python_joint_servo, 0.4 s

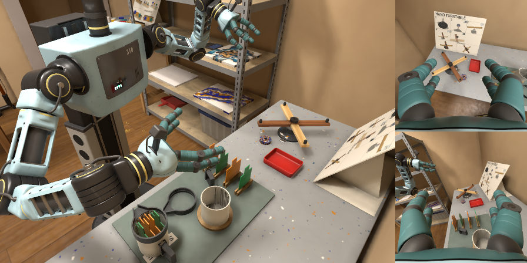R joints 16 48 5 106 -56 68 -129, 491 -210 335, 32 95 -7, 90 -33 -28, 112, tips 19 -66 131, 19 66 131, -19 66 131, -19 -66 131. L joints 19 60 26 140 69 -93 120, 446 315 395, 84 -13 -53, -13 -99 3, 85, tips 19 50 131, 19 -51 131, -19 -51 131, -19 51 131. Torso joints 690. Base. Camera 683 -577 663, -36 71 -60, 90 44 -2
right.servo_j([0.280, 0.838, 0.095, 1.846, -0.980, 1.193, -2.251])
right.gripper.move(0.112)
right.move_thumb(0.019, -0.066, 0.131)
right.move_index(0.019, 0.066, 0.131)
right.move_middle(-0.019, 0.066, 0.131)
right.move_ring(-0.019, -0.066, 0.131)
left.servo_j([0.339, 1.049, 0.450, 2.438, 1.203, -1.628, 2.090])
left.gripper.move(0.085)
left.move_thumb(0.019, 0.050, 0.131)
left.move_index(0.019, -0.051, 0.131)
left.move_middle(-0.019, -0.051, 0.131)
left.move_ring(-0.019, 0.051, 0.131)
torso.move(0.690)
base.move(0.000, 0.000, 0.000)

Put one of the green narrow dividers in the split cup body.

right.servo_j([0.154, 0.886, 0.303, 1.772, -0.871, 1.359, -2.314])
left.servo_j([0.709, 1.012, -0.244, 2.395, 0.943, -1.535, 2.287])
left.gripper.move(0.051)
left.move_thumb(0.019, 0.032, 0.131)
left.move_index(0.019, -0.034, 0.131)
left.move_middle(-0.019, -0.034, 0.131)
left.move_ring(-0.019, 0.034, 0.131)
torso.move(0.689)
